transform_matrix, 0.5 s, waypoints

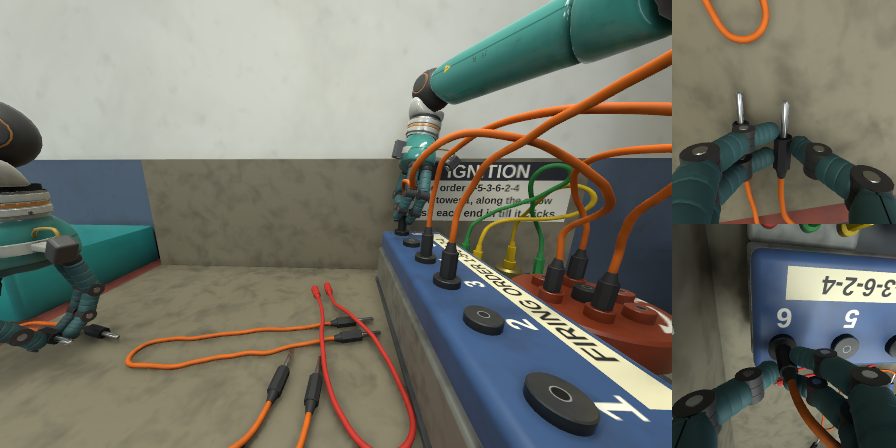R 617 -167 988, -13 23 -96, -99 -1 13, 5, tips 0 -12 143, 12 13 146, -12 6 145. L 471 333 874, 0 0 -100, -93 38 0, 9, tips 0 13 145, 12 -12 146, -12 -15 146. Base. Head -4 13. Camera 201 -7 1071, 97 -7 -23, -7 -100 0
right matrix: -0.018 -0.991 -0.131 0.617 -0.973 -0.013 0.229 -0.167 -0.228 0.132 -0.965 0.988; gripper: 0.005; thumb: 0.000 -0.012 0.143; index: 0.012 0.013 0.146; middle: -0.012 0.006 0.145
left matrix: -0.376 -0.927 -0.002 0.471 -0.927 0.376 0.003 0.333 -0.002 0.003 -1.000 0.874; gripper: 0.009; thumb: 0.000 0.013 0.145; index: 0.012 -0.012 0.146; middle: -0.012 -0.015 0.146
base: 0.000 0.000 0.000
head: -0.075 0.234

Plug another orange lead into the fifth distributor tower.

right matrix: 0.113 -0.991 -0.077 0.611 -0.978 -0.125 0.165 -0.184 -0.173 0.057 -0.983 1.044; gripper: 0.030; thumb: 0.000 -0.023 0.145; index: 0.012 0.022 0.146; middle: -0.012 0.024 0.147
left matrix: -0.523 -0.851 0.052 0.478 -0.852 0.520 -0.065 0.288 0.028 -0.078 -0.997 0.982; gripper: 0.000; thumb: 0.000 0.005 0.142; index: 0.012 -0.004 0.143; middle: -0.012 -0.008 0.144
